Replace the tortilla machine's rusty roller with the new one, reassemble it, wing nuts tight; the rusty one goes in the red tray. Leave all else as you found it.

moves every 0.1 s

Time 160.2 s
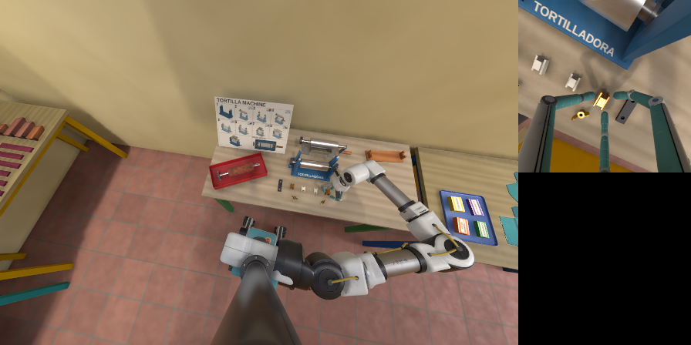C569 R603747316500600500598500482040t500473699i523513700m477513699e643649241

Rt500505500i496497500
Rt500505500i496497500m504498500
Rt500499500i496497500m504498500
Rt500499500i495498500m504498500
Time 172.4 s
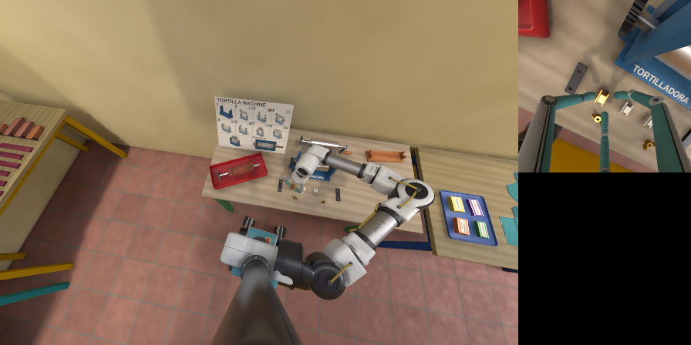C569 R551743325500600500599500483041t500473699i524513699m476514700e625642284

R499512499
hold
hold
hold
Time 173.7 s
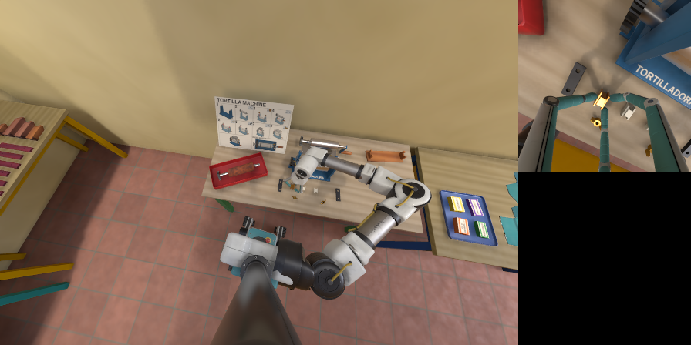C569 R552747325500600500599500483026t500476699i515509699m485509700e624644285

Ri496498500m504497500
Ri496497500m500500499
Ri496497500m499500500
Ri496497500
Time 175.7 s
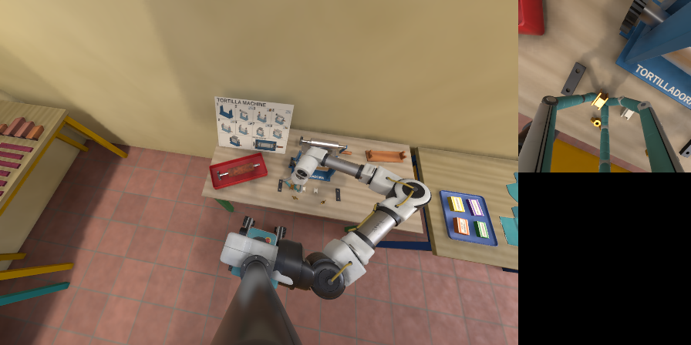C569 R552747325500600500599500483013t500476699i503505699m493505697e624644285

R499479500
R499462501500499500500
R499448502
R500437504500498501500t500509498i494491497m504496499
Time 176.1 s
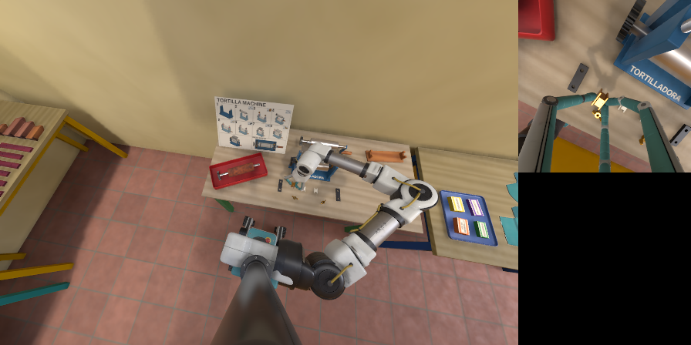C569 R552735325500600500599500484013t500476699i503505699m493505697e625640283

R500433506499498500500e502468488
R501431510499498500500e500470490
R502431515499498500500e496469493
R503433521499497501500
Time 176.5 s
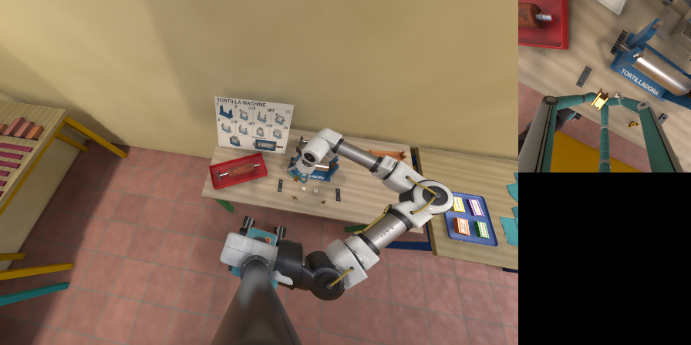C569 R553714329500600499599500486013t500476699i503505699m493504698e625630280

R505437528499497501500
R507445538498496501500
R509454547
R511468555499497500500e481492520
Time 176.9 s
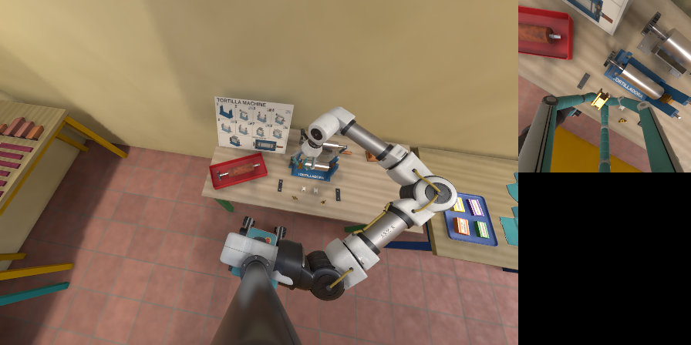C569 R555697341498600497600501490013t500476699i503505699m493504698e622624282

R512481559499497500500e479497524
R511498553499497500500e480504525
R509513543500497500500e485512522
R506524527e493515514
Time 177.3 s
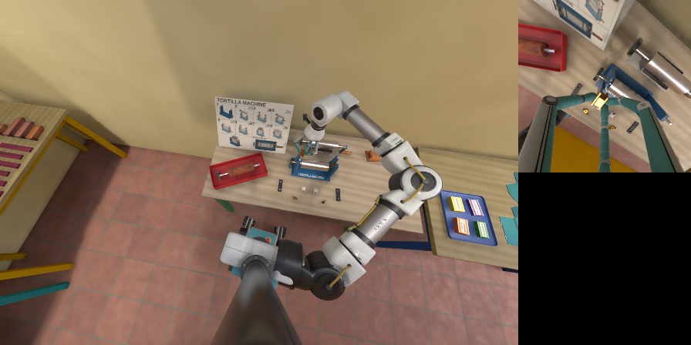C569 R559697357498600495600502493013t500476699i503505699m493504698e615624290

R503527513e497514509
R500523504i495490496m504496498
R499516500
R498509499
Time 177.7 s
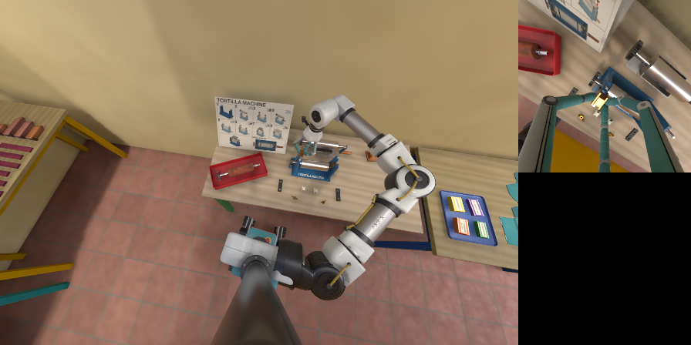C569 R560705360498600496600501494012t500475699i503505699m493504698e615628292

hold
hold
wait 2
R499500500499501500500
R499502500497502500500
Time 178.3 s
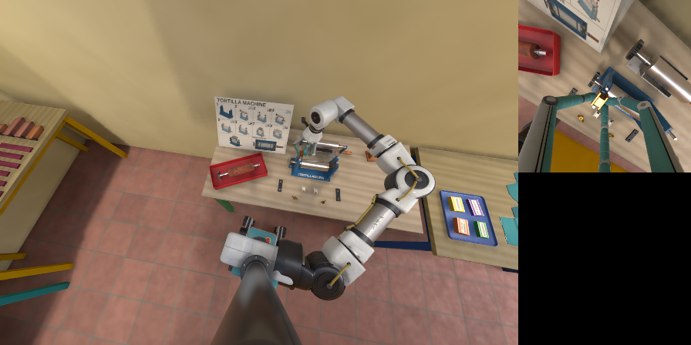C569 R560706360498600496600502494012t500475699i503504699m493504698e615629292

R499505500
R499508499498502500500
R499514499
R499519499
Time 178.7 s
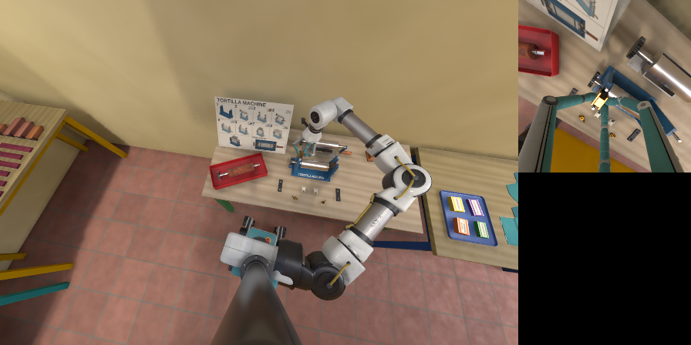C569 R560708360498600494600501492012t500475699i503504699m493504698e614630293

R498528499
R498534499
R498535499
R498533500
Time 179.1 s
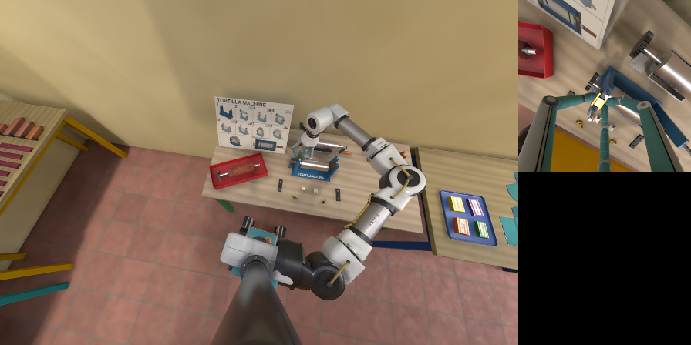C569 R559718359498600493600501491012t500476699i503505699m493504698e615635294

R498525500
R498518500
R498509500
hold
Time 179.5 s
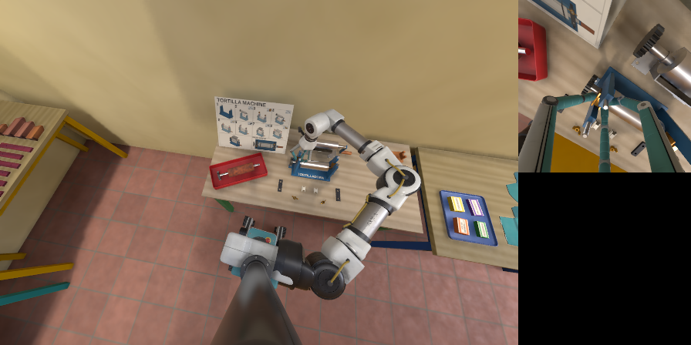C569 R559725360498600494600501491012t500476699i503505699m493504698e614639295

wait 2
Ri496490497
hold
R498499500t500507499i497492498m503497499
Rt500502499i499497499m501499499
Rt500499500i501500500m499500500
Rt500499500i501500500m499500500
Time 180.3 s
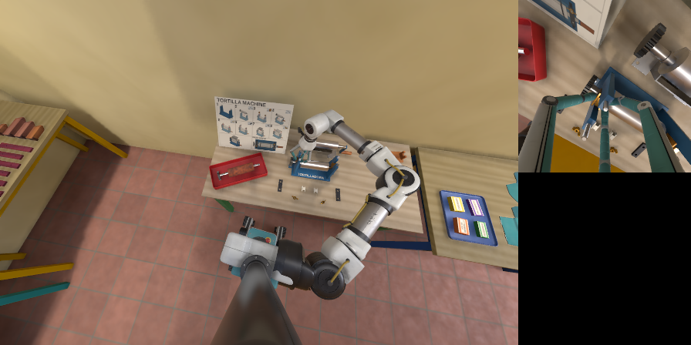C569 R559726360498600494600501491014t500475699i503506699m492505698e614639295

Rt500498500i502500500m498501500
Rt500497500i503500500m498501500
Rt500494500i508502500m493504500
Rt500491500i519507500m486507501
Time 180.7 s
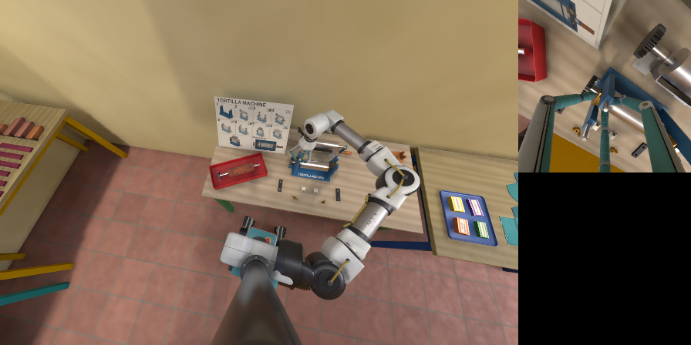C569 R559726360498600494600502491022t500471699i507507699m489507698e614639295

R499499499t500494500i524510499m487507501
Rt500499500i516507500
Rt500503500i504502500
Rt500504501m498501501
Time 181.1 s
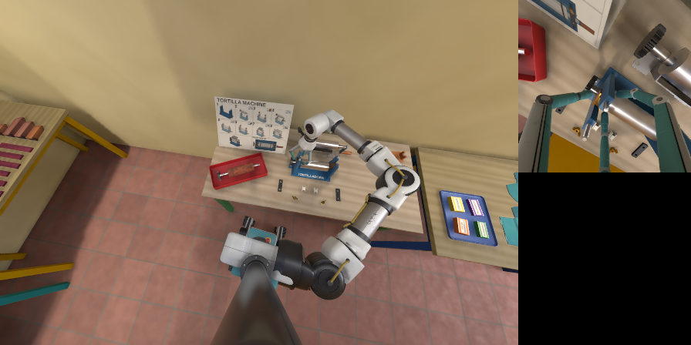C569 R559726360498600494600502491049t500467699i528516699m476514699e614639295

Rt500504500
Rt500503500i498499500
hold
hold
R499489499
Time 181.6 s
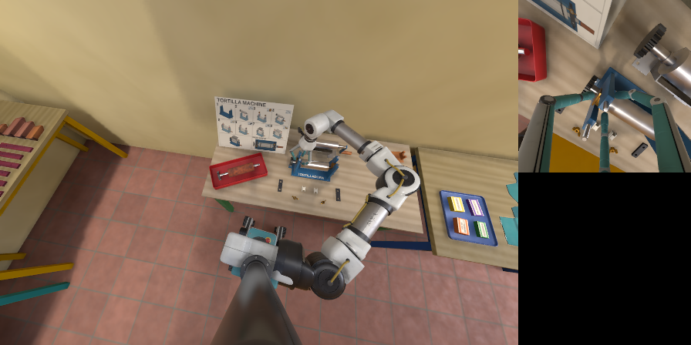C569 R559726360498600494600502491045t500471699i525514699m475515700e615639295

R499479499
R499467499e501485495
R498460499e500480495
R498457499
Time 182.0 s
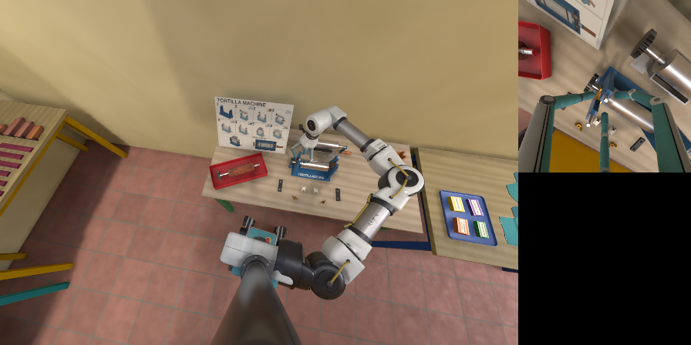C569 R559718360498600494600502491045t500471699i525514699m475515700e615635294

R499459500500502500500t500497500i503502501m498501500
R503463502500511500500t500492500i508505501m493504500
R508469505501522499500t500487500i512507500m488507499
R518477510501531499500t500484500i514508500m485509500
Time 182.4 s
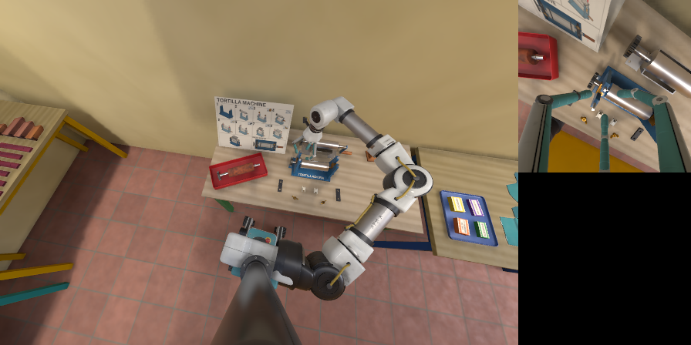C569 R560706360497600494598502482061t500463700i532519700m468518700e614629292

R527483516501536499500t500488500i511506500m489507500
R539490523500538499500t500493500
R548495529501538498500
R551499531501538498500m499500500
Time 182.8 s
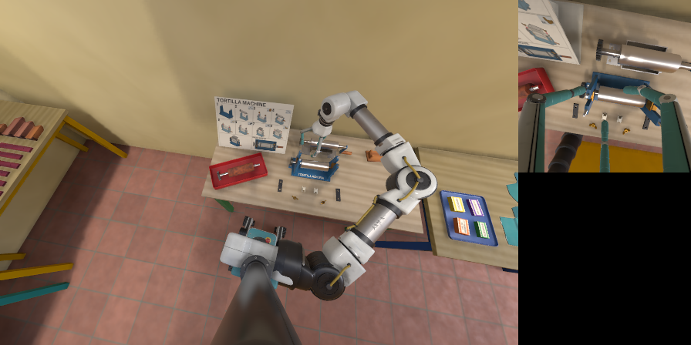C569 R571702367496600496584501445085t500451700i542524700m458525700e615628291

R550502531501537498500e497503504
R546505528501537498500
R542507525501537498500
R536510522501538498500
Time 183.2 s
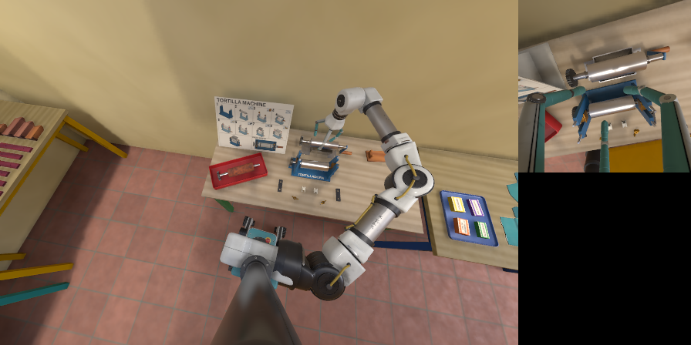C569 R586703376497600498555500416085t500451700i543524700m457525700e614629292

R531512518501538498500
R525515515501538498500
R519517512501538497500
R513520508501538497500
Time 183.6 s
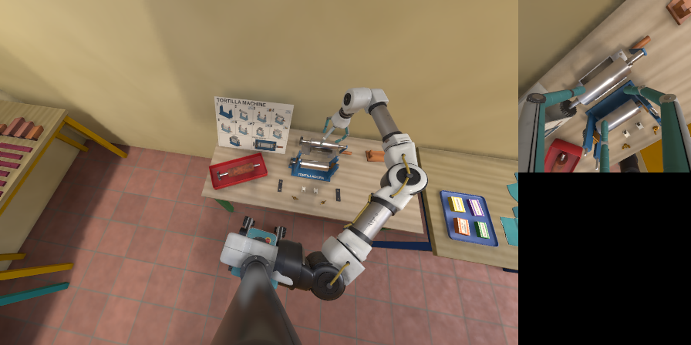C569 R596708382498600499516500401085t500451700i543524700m457525700e613632294

R508522505500536498500
R504520502500526499500
R501517501
R499512500
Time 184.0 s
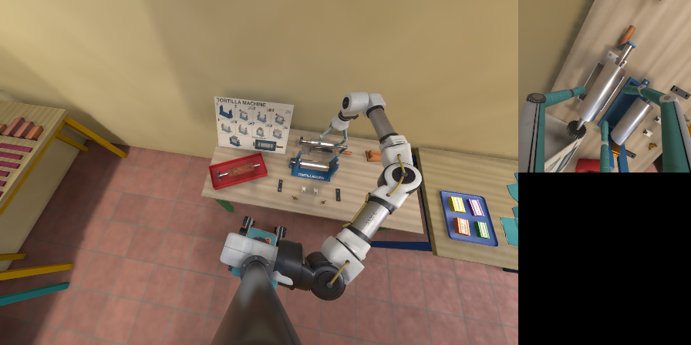C569 R598715383499600500484499401085t500451700i543524700m457525700e612635295

R498507499
R498503499
hold
hold
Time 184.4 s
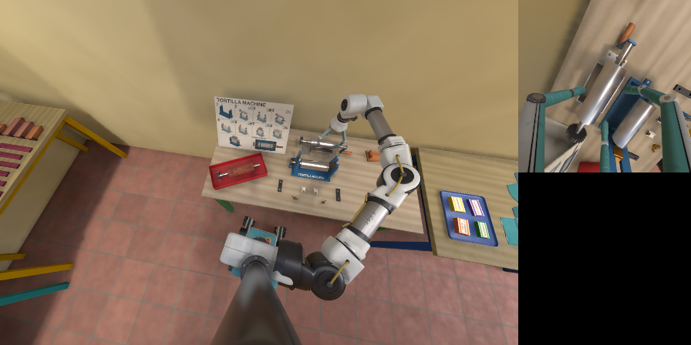C569 R598717383499600500483500401085t500451700i543524700m457525700e613636295

hold
R498503499
R498508499500501499500
R498514499
R499517499
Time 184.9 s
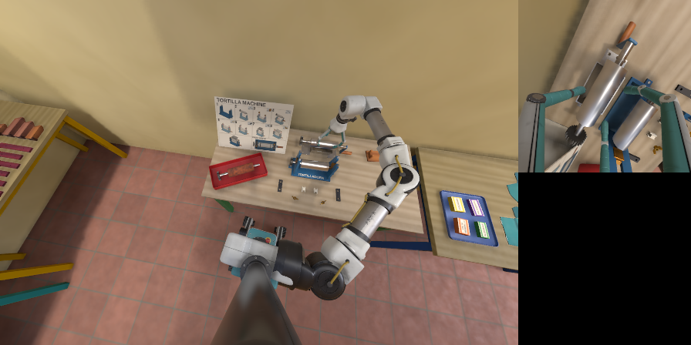C569 R598719384500600500482500402085t500451700i543524700m457525700e613637296

R499518499
R499518499
R499518499
R499517499
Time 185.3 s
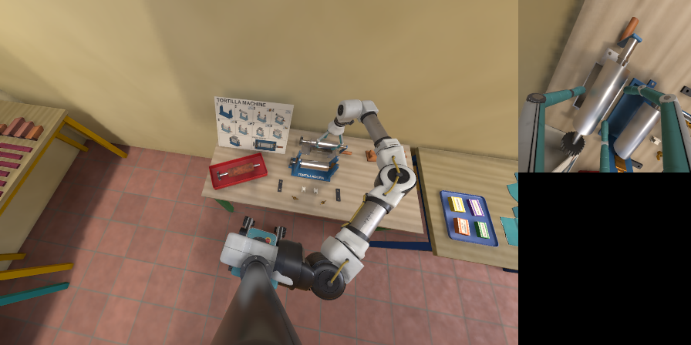C569 R598726383500600500482500402085t500451700i543524700m457525700e613639296

R499516499
R499512499
hold
R498502499
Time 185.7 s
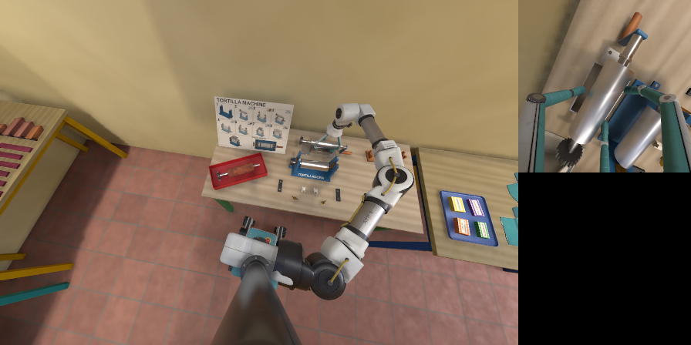C569 R598730383500600500482500402085t500451700i543524700m457525700e613642296

hold
Rt500503500i498499500m502499500
R499499499t500508500i493496500m507496500
Rt500512500i490494500m510494500
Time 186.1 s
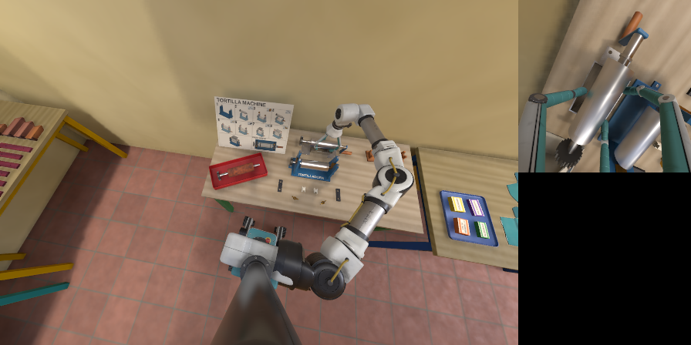C569 R598731383500600500482500402075t500456700i538522700m461522700e613642296

Rt500512500i490494500m510494500
Rt500501500i489494500m511494500
Rt500504499i495496499m505496499
Rt500513497i487491496m513491496
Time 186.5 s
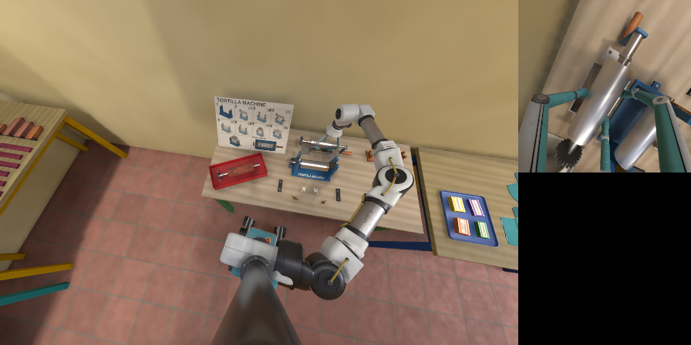C569 R598731383500600500482500402062t500458700i530519700m470519700e613642296

Rt500522495i479486493m521486493
Rt500523495i478485493m522485493
Rt500526494i480484493m520484493
R498496499t500526495m515484494
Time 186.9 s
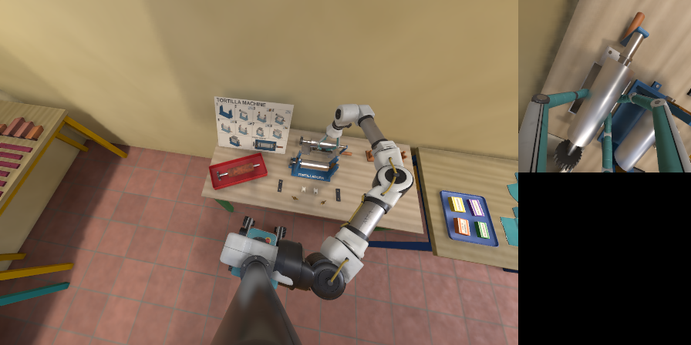C569 R598731383500600499482499402047t500461699i518518697m482518697e613642296

hold
Rt500525495
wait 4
R498494499
R498493499
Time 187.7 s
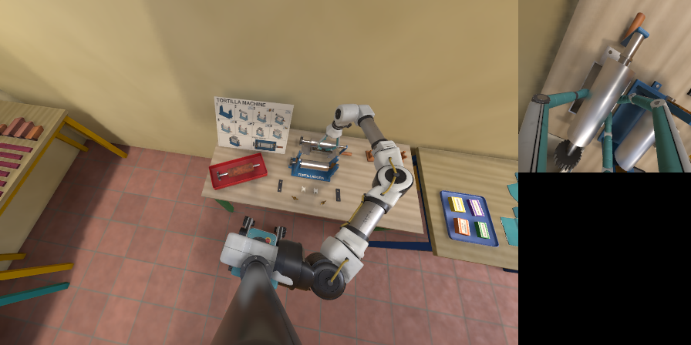C569 R598731383500600499482499402046t500461699i517518697m483518697e612642296

hold
hold
hold
R499485499
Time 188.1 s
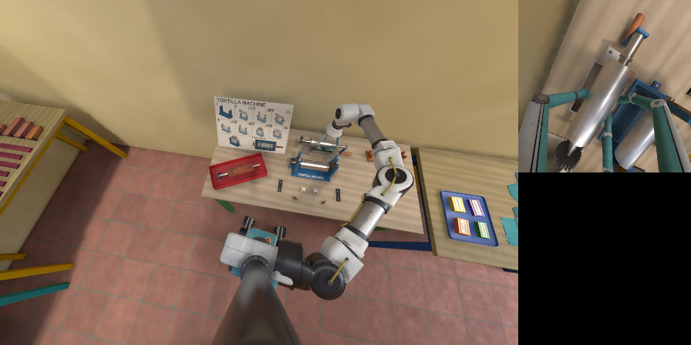C569 R598731383500600499482499402046t500461699i517518697m483518697e612642296

R498473498e499488498
R496454495e501478493
R494438489e502468489
R489431480e507466484
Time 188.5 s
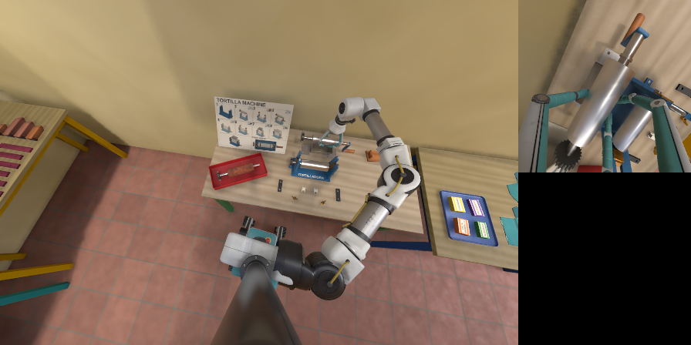C569 R597718382500600500482500402046t500461699i517518697m483518697e613636294

R485431471e511467479
R478441458500499499500e517470471
R474453448e520474467
R469469440e524480461
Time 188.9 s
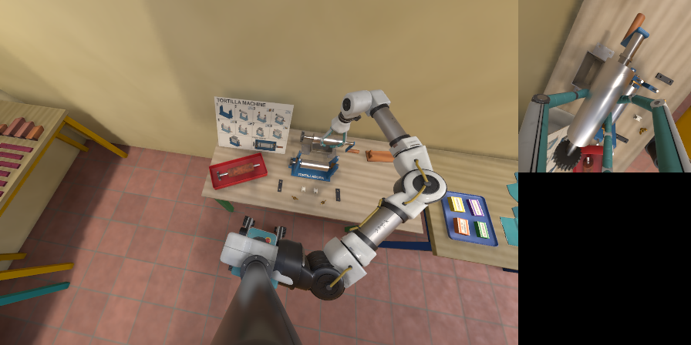C569 R591701369501600500483500402046t500461699i517518697m483518697e618626286

R468484437e523487463
R472505446e520498471
R478521459e515505481
R486529475
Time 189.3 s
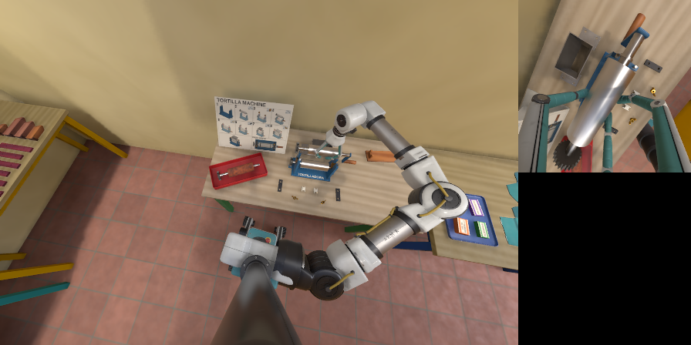C569 R583703354501600500483500401046t500461699i517519697m483518697e624623276

R492529488
R496521495
R498514498
R499506498
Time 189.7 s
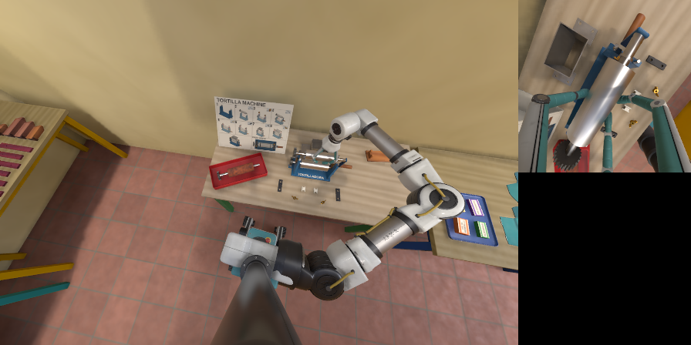C569 R582711352501600499483500401046t500461699i517518697m483518697e626626276

hold
hold
R498497499
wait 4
R498498499
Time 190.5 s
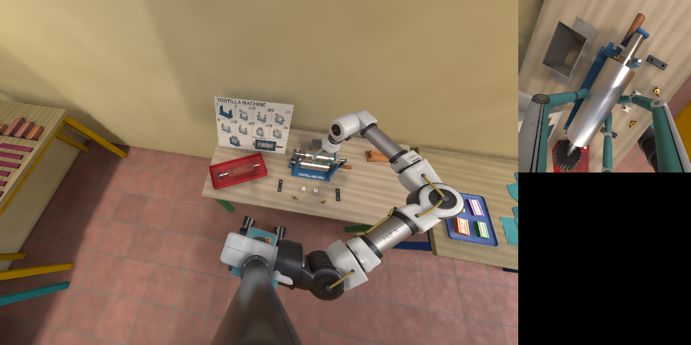C569 R582712352501600499483500401046t500461699i517518697m483518697e626626276

hold
hold
R499497499
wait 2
R499498499501500499500
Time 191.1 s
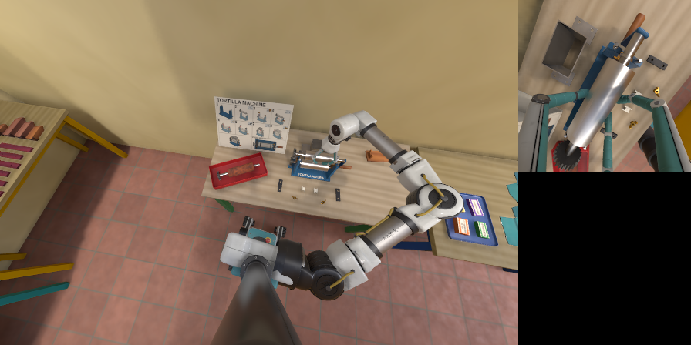C569 R582712352501600499483500401046t500461699i517518697m483518697e626627276

R499501499
R499504499
R499508499
R499512499
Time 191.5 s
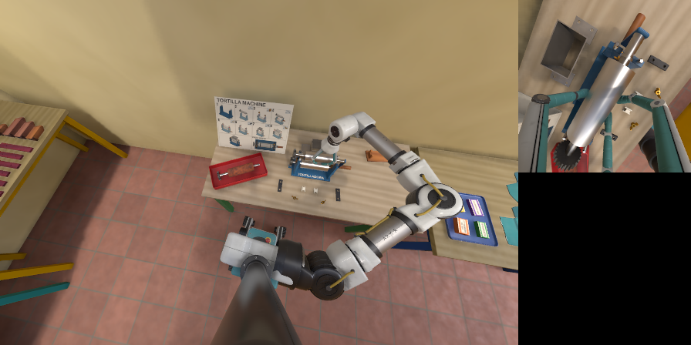C569 R582714352501600500483500401046t500461699i517518697m483518697e626627276

R498516499
R498518499
R498518499
R498515499
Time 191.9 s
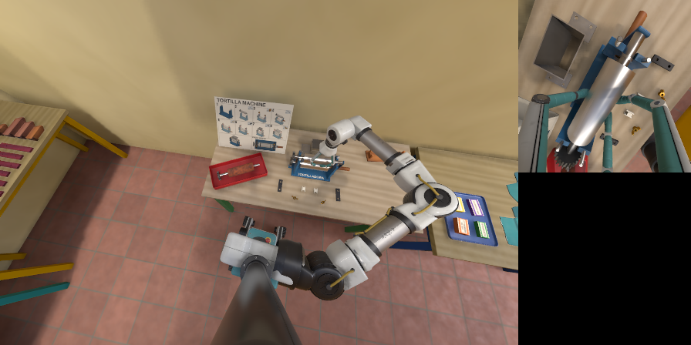C569 R582721352502600500483500401045t500461699i516518696m484518697e626630277

R498510499
hold
hold
R499497499
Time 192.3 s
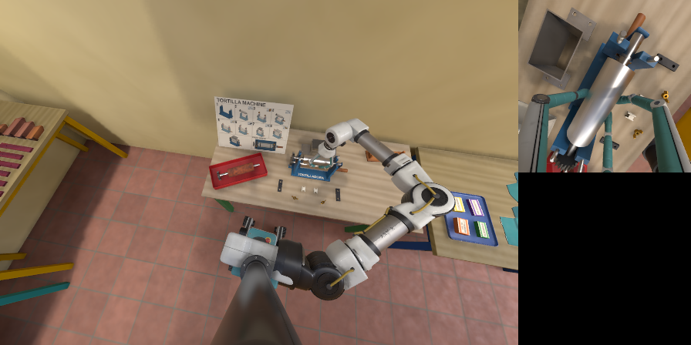C569 R582724352501600500483500401045t500461699i516518696m484518697e626632277

hold
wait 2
R498498499i488487495m512487495
Rt500517497i497492498m504492498
Rt500502500i512501502m488501502
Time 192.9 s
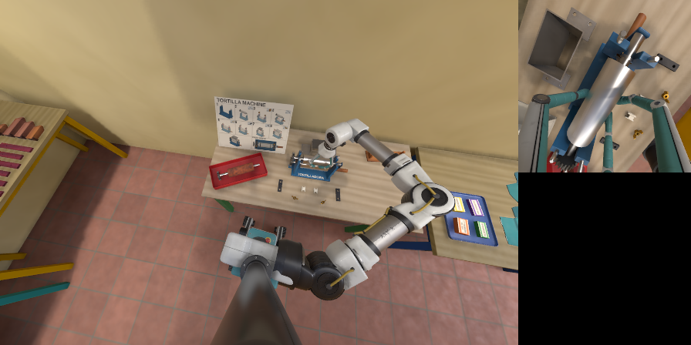C569 R582724352501600500483500401045t500461699i515519696m484519697e626632278

Rt500492501i523508503m477508503
Rt500490501i525508503m475508503
Rt500490500i522505501m479504501
Rt500496500i508499500m492499500
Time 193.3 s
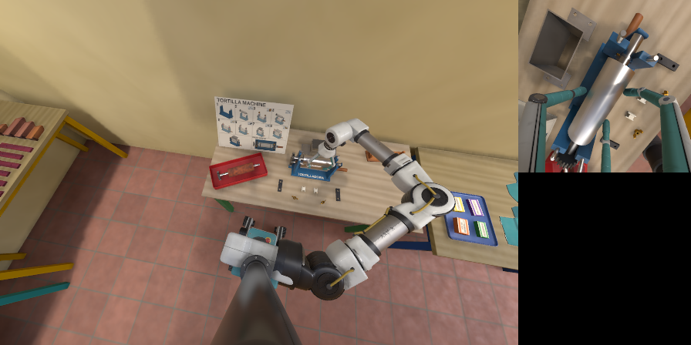C569 R582724352502600500483501401085t500451700i541527700m459526700e627632278

Rt500500499i501498500m499498500
Rt500502500i497498500
hold
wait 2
R499491500
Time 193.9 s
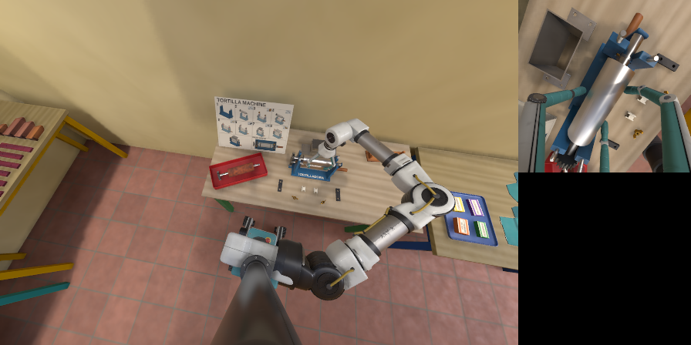C569 R582724352502600500483500401084t500452700i542524700m457524700e627632278

R499482500
R499470500e498487497
R498463498500498500500t500503500i498499500m502499500
R496459493500489500500t500508500i493496500m507496500
